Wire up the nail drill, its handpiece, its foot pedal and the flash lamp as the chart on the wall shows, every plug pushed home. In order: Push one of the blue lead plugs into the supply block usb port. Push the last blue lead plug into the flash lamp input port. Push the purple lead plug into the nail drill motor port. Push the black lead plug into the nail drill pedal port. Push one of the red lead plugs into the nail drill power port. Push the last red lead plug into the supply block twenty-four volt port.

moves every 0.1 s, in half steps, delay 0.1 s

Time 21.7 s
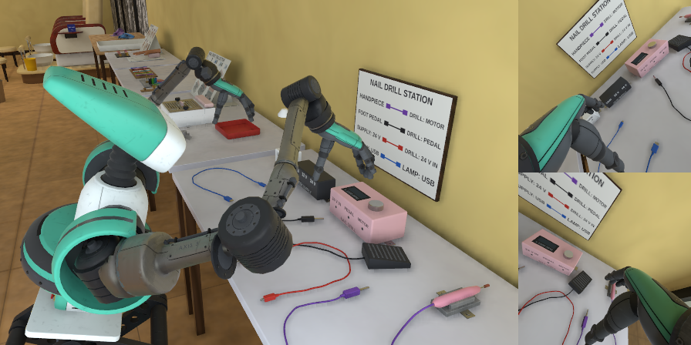C524 R545600472500600500597500523096t515488623i521606624m504606625r487607622l472604602e498590394 L479601582499600499403499477096t515512623i521394624m504394625r487393622l472396602e394610589

hold
R497494499 L497494499
R497480499e494484501 L497482499e493482499
R496464500501500497500e489466501 L496466500501500497500e485460496
R493450499e484452499 L493454499e475440494
R494446496e483446501 L492446497e472424491
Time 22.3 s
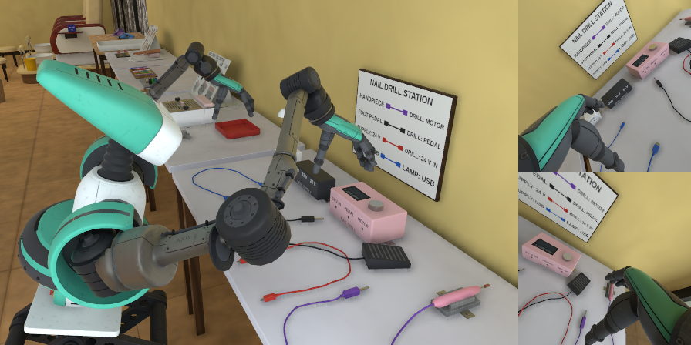C524 R544592472501600500597499523096t515488623i521606624m504606625r487607622l472604602e496584394 L478594582501600500403501477096t515512623i521394624m504394625r487393622l472396602e391601588

R496442497e480442505 L497444499e470410488
R500452500e482448504 L503450501e474420488
R503464501e486458504 L503462501e481438491
R503466501e488460503 L501464502e483444492
R500462500e487458501 L500462500e484444494
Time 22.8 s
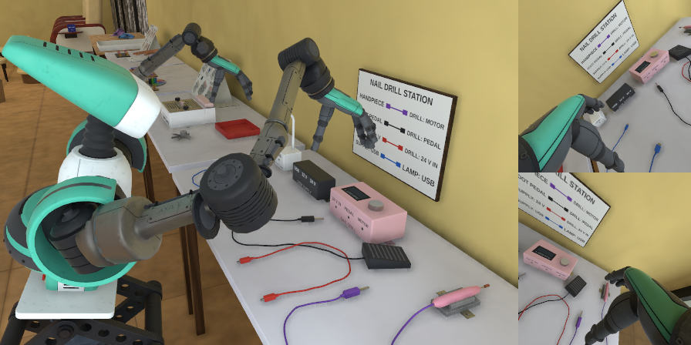C524 R544579472501600500597499523096t515488623i521606624m504606625r487607622l472604602e491570395 L478582582500600499403500477096t515512623i521394624m504394625r487393622l472396602e384580585

R499462498e487456501 L499460498e486440493
R500460500e486454502 L500458500e486438493
R501462502e486454504 L501460502e486438493
R503460501e486454504 L503460501e488438493
R503462501e488456503 L501460502e490440494
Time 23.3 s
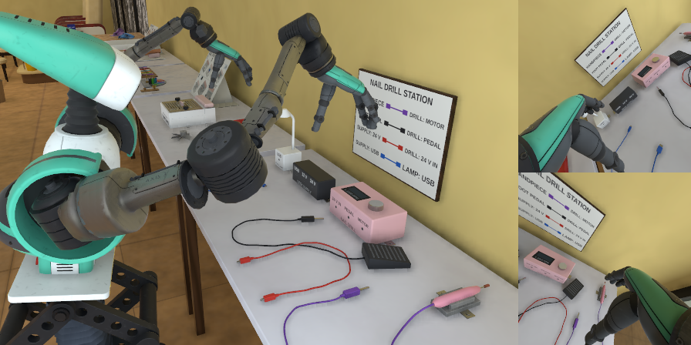C524 R544568472501600500597499523096t515488623i521606624m504606625r487607622l472604602e488557396 L478569582500600499403500477096t515512623i521394624m504394625r487393622l472396602e380562583

R502466499500500500500e488458503 L503462501500500500500e491444495
R504470498e490460502 L503468501e492448497
R504482498e494470501 L502482499e495464498
R503496501501500502500 L502494499500500500500e500486500
L503502501
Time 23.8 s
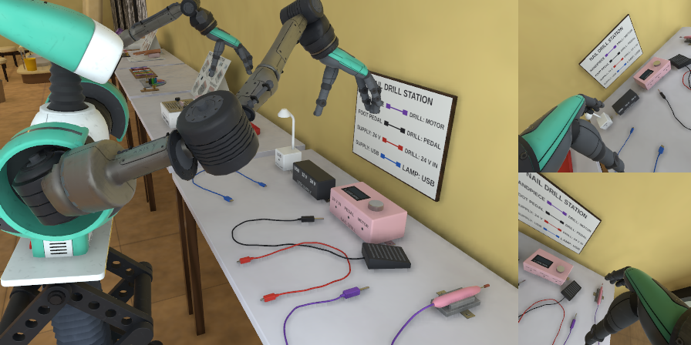C524 R545563472500600500597500523096t515488623i521606624m504606625r487607622l472604602e486549397 L479564582500600499403500478096t515512623i521394624m504394625r487393622l472396602e378551582

R503498501500500500500
hold
hold
hold
Li499500500m500507500r500502500
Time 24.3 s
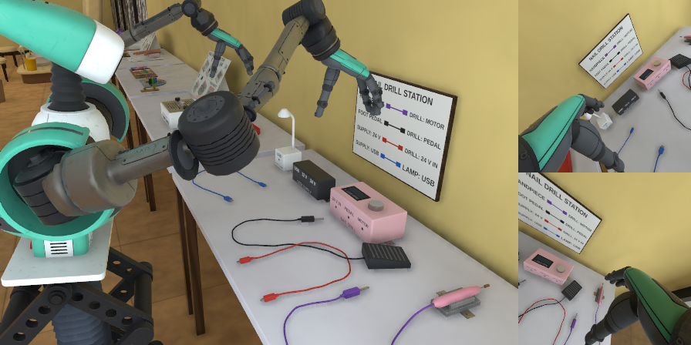C524 R545563472500600500597500523096t515488623i521606624m504606625r487607622l472604602e486549397 L479564582500600499403500478096t515512623i521394624m504394625r487393622l472396602e379552582

Li497500500m500533494r500520501l501508504
R500500500 Li495500500m501555473r501551487l503537506
Li495500500m502550457r502562457l507561486
Lm502527461r502541448l506553460
Lr502514463l504526456
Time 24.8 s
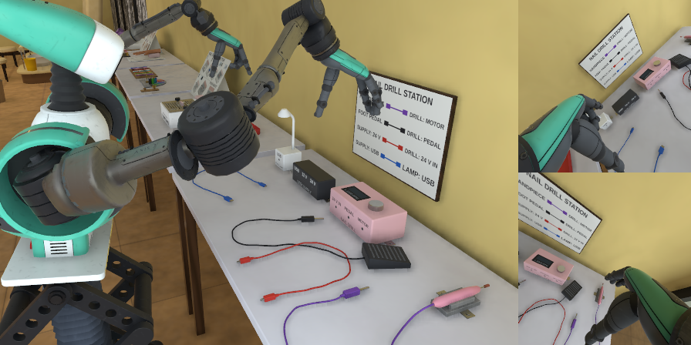C524 R545563472500600500597500523096t515488623i521606624m504606625r487607622l472604602e486549397 L479564582500600499403500478072t515512623i515395624m506456581r490460575l479461578e379552582

Lm500502493r501501487l500503475
Lm500500495l500500492
Lr500499496l501500495
Ll500500496
Lr500500498l501500498
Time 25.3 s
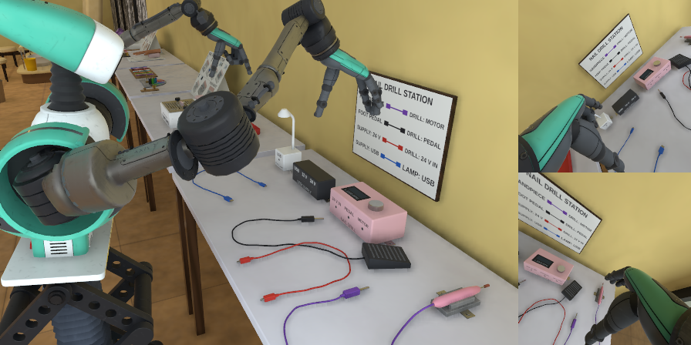C524 R545563472500600500597500523096t515488623i521606624m504606625r487607622l472604602e486549397 L479564582500600499403500478072t515512623i515395624m506456575r490460566l479462561e379552582

R497504495500502500500 L497506499498498501500t500495502i500510502l500499499
R495514480502508499500 L497522499497496499500t500490501i500516500
R493526466506514499500 L496540497495494498500t500489501i500516496
R491534458509518500500 L496550495495494498500t500489500i500512490
R490540451507520501500 L497556493495494498500t500490495i501511484e542638522
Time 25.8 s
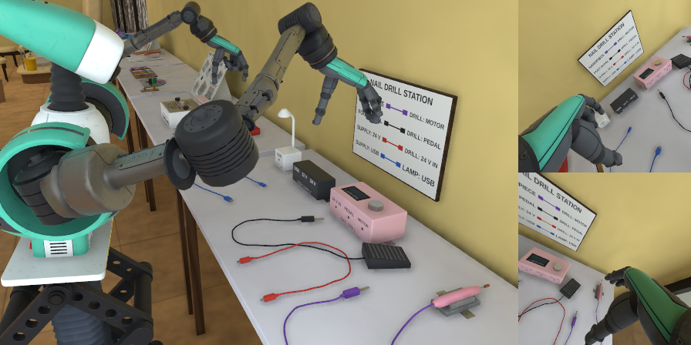C524 R543569465501600505599499511096t515488623i521606624m504606625r487607622l472604602e485552389 L478573582501600496404500473047t515498624i515417618m506456575r490460567l479461560e380564586

R489546443509524500500 L496568491492492497500t500489488i501511487e562666509
R485558432511530499500 L493590494490488498500t500488483i501510493
R482566420513534499500 L489602494489484496500t500490487i500503499
R480568416513534499500 L484604494489484496500t501491494i500501500
R480568416513534499500 L484602494489484496500t500496499i501505498m500500499r500500499l500500499
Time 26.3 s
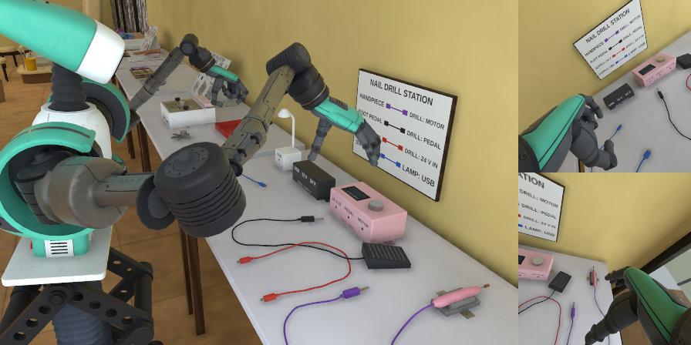C524 R540584447505599514599497485096t515488623i521606624m504606625r487607622l472604602e479562368 L476596580507599487407501462026t516482607i516426608m506456575r490460567l479461560e388605581

R481568418512536497500 L487604495489484496500t500499499i500502500l501500500
R482568420512536497500 L488604497489484496500t500499499i500502500l501500500
R482570420512534497500 L488604497489486494500t501492497i501507498m500500498r500499498l500500498
R481570418512534497500 L489604494489486494500t501497500i500499500m500500501r500499500l499500500
R480568419511534495500 L489602494489484494500i500498501m500500501r500500501l500500501
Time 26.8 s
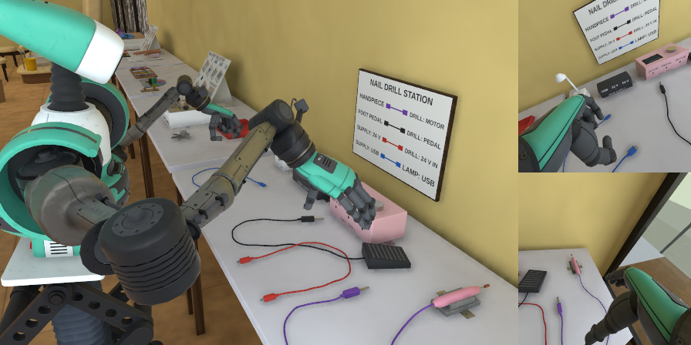C524 R535603425515596523588497453096t515488623i521606624m504606625r487607622l472604602e465571351 L473624579515596477414501449016t517476605i517433606m506456573r490459565l479461558e377627563

R480568419511534495500 L489602494489484494500
R480570419513536494500 L489604494490486494500
R481568423511534495500 L489600494490486494500
R482562429508530494500 L489596494490486494500
R486550442508526494500 L490582494493488494500
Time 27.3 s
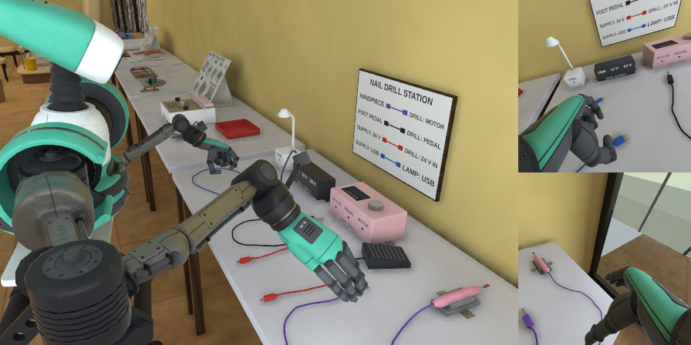C524 R531622404529592526569499427096t515488623i521606624m504606625r487607622l472604602e449576340 L470652577524592470422500437020t517477607i517429608m506456574r490460566l479461560e367636544

R490534460506518495500 L492562497496490495500
R495520476502510499500 L495540498496494497500
R498508490500504500500 L497524499497496499500
R499502498500502500500 L500512500
hold
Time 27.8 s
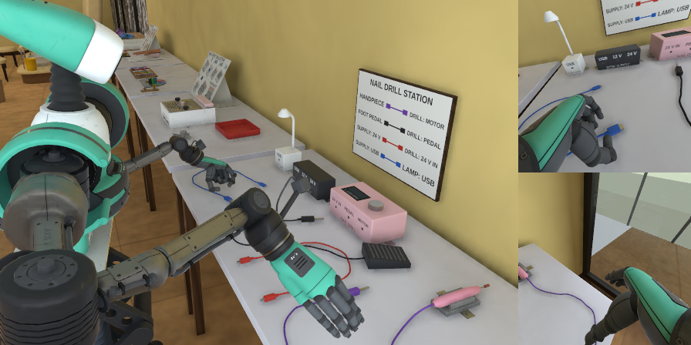C524 R529627398534591526561500421096t515488623i521606624m504606625r487607622l472604602e445576338 L469662577528591469426500433020t517477607i517429608m506456574r490460566l479461560e364638537

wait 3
L500498500
hold
hold
L505510497499498498500
L509522496
L509526496499498498500
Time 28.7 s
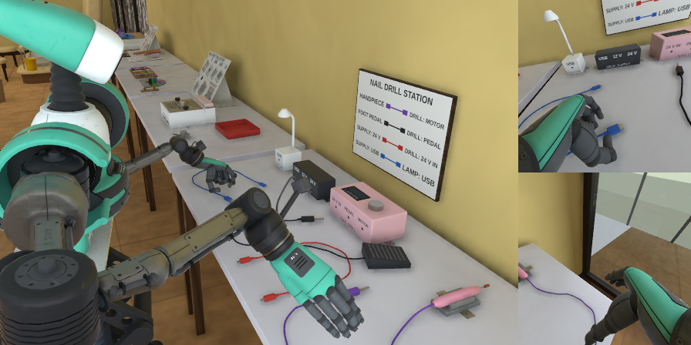C524 R529627398533591526561500421096t515488623i521606624m504606625r487607622l472604602e445576338 L469664577529591469427500432020t517477607i517429608m506456574r490460566l479461560e365639536

L508524494
L506520495
L505520496
L505518496
L505516496
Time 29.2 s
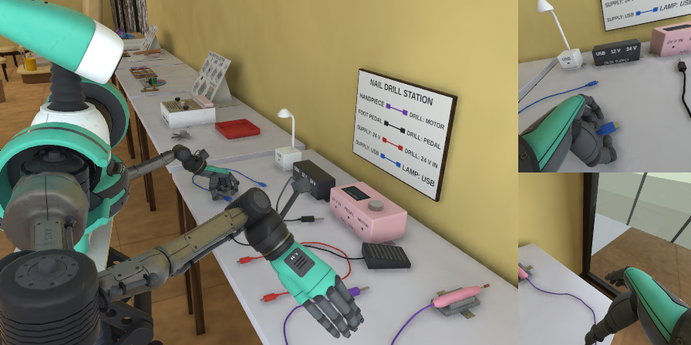C524 R529627398533591526561500421096t515488623i521606624m504606625r487607622l472604602e445576338 L471670575529590469427500432020t517477607i517429608m506456574r490460566l479461560e366640534

L503510496
hold
hold
L500500500t500498501i500503500
L500496500t500495501i500505500
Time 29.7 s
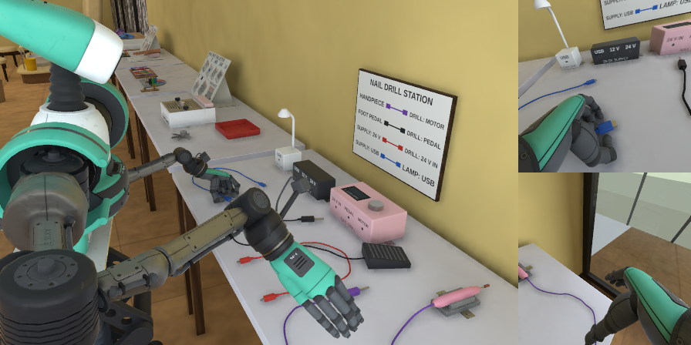C524 R529627398533591526561500421096t515488623i521606624m504606625r487607622l472604602e445576338 L472671575529590469427500432019t517477606i517430608m506456574r490460566l479461560e366640534

L500496500i500505500
R500498500 L500496500i500505500
Li500505500
Lt500498500i500505500
Lt501498500i501505500
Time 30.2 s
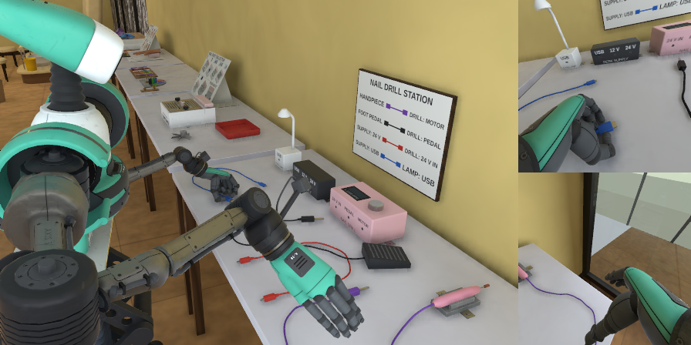C524 R529627398533591526561500421096t515488623i521606624m504606625r487607622l472604602e445576338 L472670575529590469427500432009t517471607i518438608m506456574r490460566l479461560e366640534

Lt501497500i501505500
Lt500496500i501505500
Lt500500499i500501499
Lt500498497i500503497m500500498r500500498l500500499
Lt500495496i501505496m500500497r500500497l500500497
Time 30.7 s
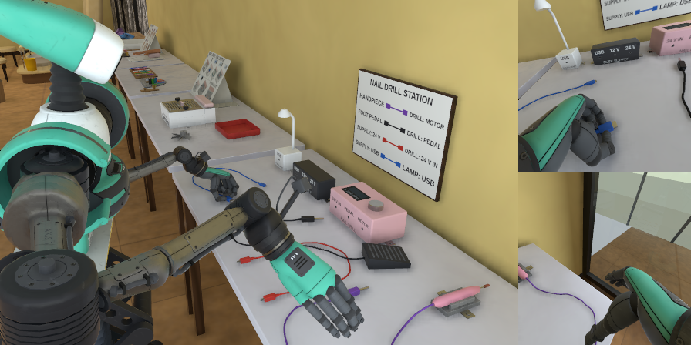C524 R529627398533591526561500421096t515488623i521606624m504606625r487607622l472604602e445576338 L472670575529590469427500432006t518470606i518441608m506456574r490460566l479461560e366640534

L500498500t500492496i501507496m500500497
L500482500500498500500t501488494i503513493m500500497r500500497l501500497
L504462503500496500500t502484491i504518489m500500497r500500497
L519456511500486500500t502484491m500500497l501499498
L534458520500474500500t502482490i501519488m500500497r500500497l500500498
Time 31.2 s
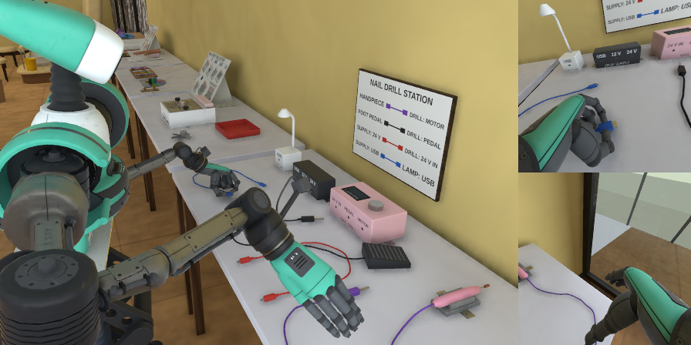C524 R529627398533591526561500421096t515488623i521606624m504606625r487607622l472604602e445576338 L473664576531590470431500428005t518468606i519440608m506456569r491460561l479460555e369640535

L544466523500466500500m500500497l500500498
L549476524500462500500m500500497r500500497l500500498
L550480525500462500500
L550482525500462500500m500499497r499499498l500499498
L550486525500462500500
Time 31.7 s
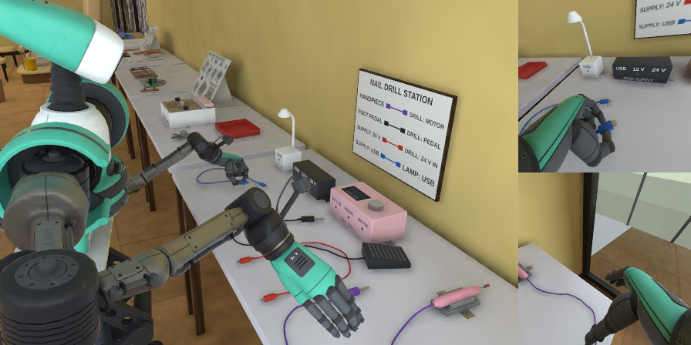C524 R529627398533591526561500421096t515488623i521606624m504606625r487607622l472604602e445576338 L486658583539590482459500409005t519468607i518441608m506456564r490460558l479460552e387645534

L551490524501462502500
L551494524503462501500r500498499l500499499e565496507
L550498525502462499500e557488517
L548504526500462500500e562488510
L550508525500462500500e570486503
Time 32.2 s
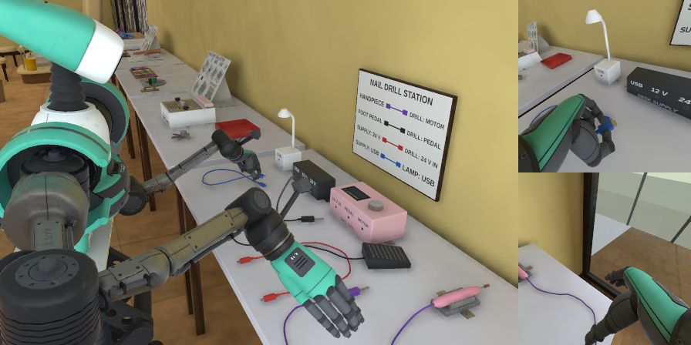C524 R529627398533591526561500421096t515488623i521606624m504606625r487607622l472604602e445576338 L500657591543590497494499400005t519468607i518441608m506455563r490458556l478458551e405643535

L551512524500462500500e566480513
L551514524502462499500e566474518
L548516526502462499500e569472510
L547514524502466499500e569466510
L540508519500472500500e556464516
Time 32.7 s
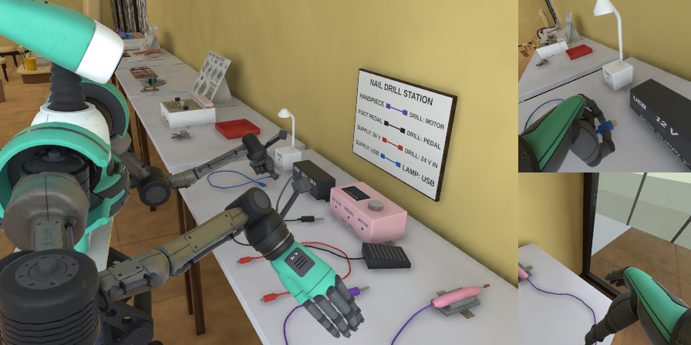C524 R529627398533591526561500421096t515488623i521606624m504606625r487607622l472604602e445576338 L514662599541590512529500404005t519468607i518441608m506455563r490458556l478458551e424636538

L529506515500480500500e544470513
L520504510500490500500
L514500507500496500500
L506498504
hold
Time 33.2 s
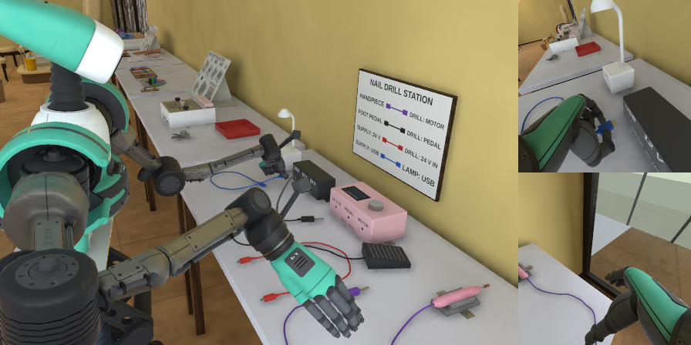C524 R529627398533591526561500421096t515488623i521606624m504606625r487607622l472604602e445576338 L519663601539591516539500408005t519468607i518441608m506455563r490458556l478458551e431631540

Lt500481489r500499499
hold
hold
L515502508501512502500
L528506518499522503500
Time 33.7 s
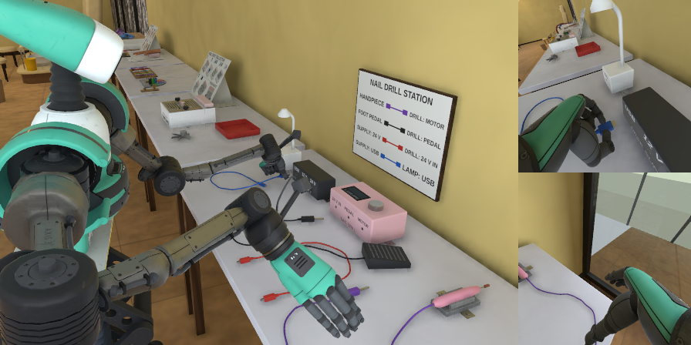C524 R529627398533591526561500421096t515488623i521606624m504606625r487607622l472604602e445576338 L522663602540591514533500406005t518468607i518441609m506455563r490457556l478458551e432630541

L528502518
L523498511500504500500
L516498506500496500500
L511498504500490500500
L508498503500490500500
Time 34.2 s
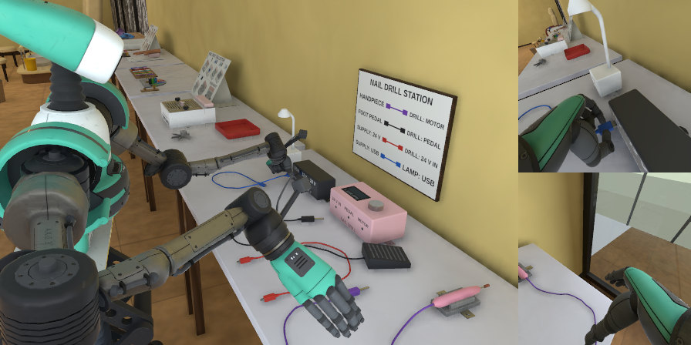C524 R529627398533591526561500421096t515488623i521606624m504606625r487607622l472604602e445576338 L526664605539591513534499406005t518468607i518441609m506455563r490457556l478458551e437626542

L505498502500492500500i505520487
hold
hold
hold
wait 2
L507498501502490499500
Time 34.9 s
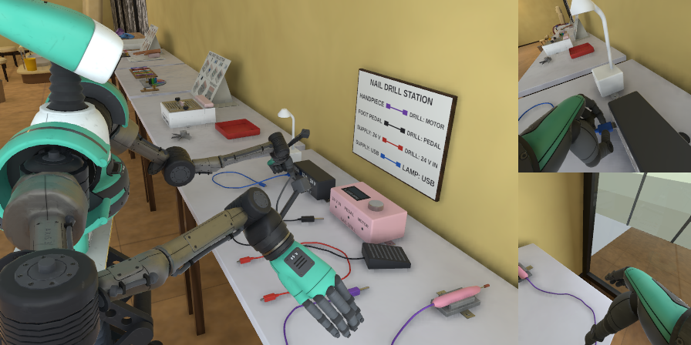C524 R529627398533591526561500421096t515488623i521606624m504606625r487607622l472604602e445576338 L527664605538591514536500407005t516468607i518441609m506455563r490457556l478458551e439624542

L513496500502480499500
L516496501500480500500
L518498505499488498500
L519498507i505521485
L519498507500498500500
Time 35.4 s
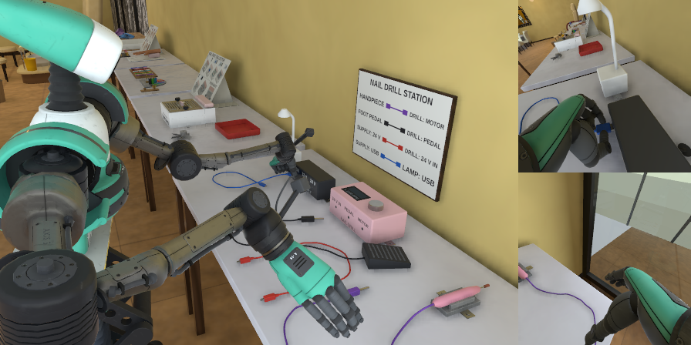C524 R529627398534591526561500421096t515488623i521606624m504606625r487607622l472604602e445576338 L528663606536591519548500412004t513467606i518440609m506455563r490457556l478458551e445618541

L516500506
Lt509483490
hold
hold
hold
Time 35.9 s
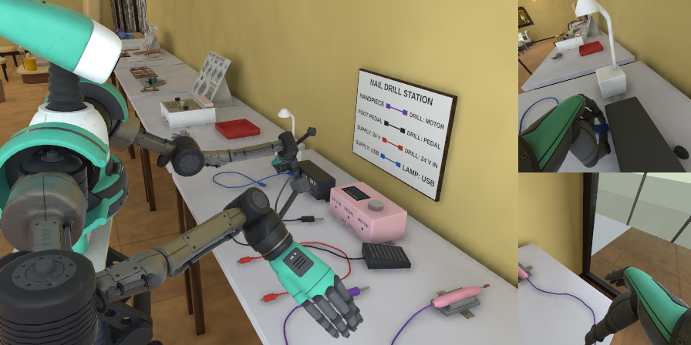C524 R529627398534591526561500421096t515488623i521606624m504606625r487607622l472604602e445576338 L529663606536591520549500413004t513467606i518440609m506455563r490457556l478458551e447616541

L508500503
L507500501
L510500502
L513500505
L516500506
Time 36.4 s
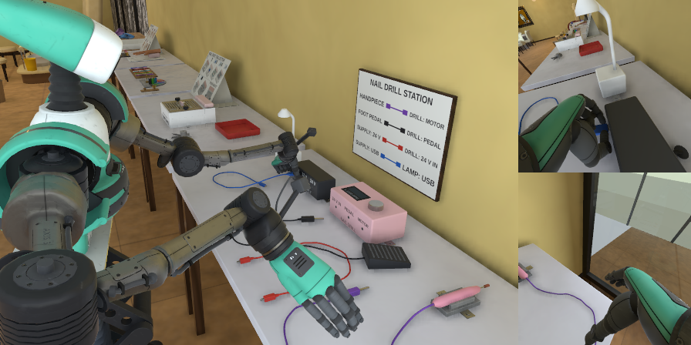C524 R529627398534591526561500421096t515488623i521606624m504606625r487607622l472604602e445576338 L530664606536591520549500413005t515467607i518440609m506455563r490457556l478458551e447615541

L514498507
L513498505
hold
Lt504482489i504520486
L511498506
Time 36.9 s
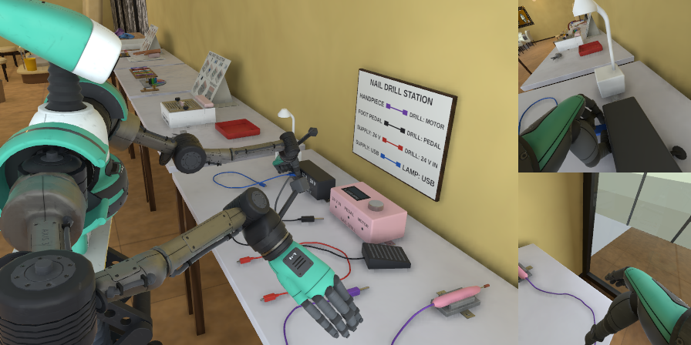C524 R529626398534591526561500421096t515488623i521606624m504606625r487607622l472604602e445576338 L531664606536591520549500413005t515467607i518440609m506455563r490457556l478458551e448614541

L511498506501504497500t503486493i503516491
L505500502501514497500t501495498i501506497
L500500500500524500500t499501500i499500500
L499498498500520500500t499502500i499499500
L499496498t499503500i499498500
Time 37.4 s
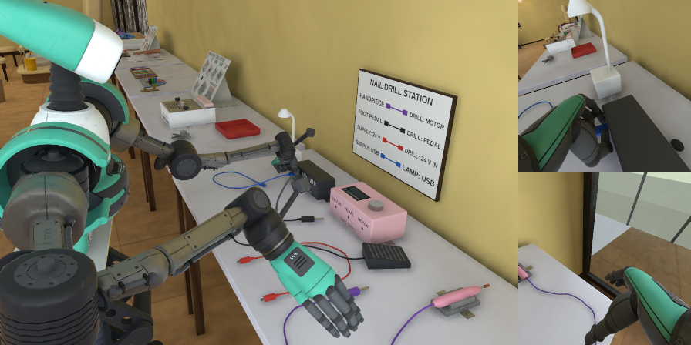C524 R529627398533591526561500421096t515488623i521606624m504606625r487607622l472604602e445576338 L530663606539591516538500408006t515468607i518440609m506455563r490457556l478458551e443620542

L496486495500502500500t500503500i500497500
L489472494t500506501i499493499m500500502r500501501l500501501
L476458487501502502500t500509500i499489499m500501506r500501502
L467450478500506500500t501506500i499492499m500502507r500502506l500501504
L467452458498518501500m500501507r500501504
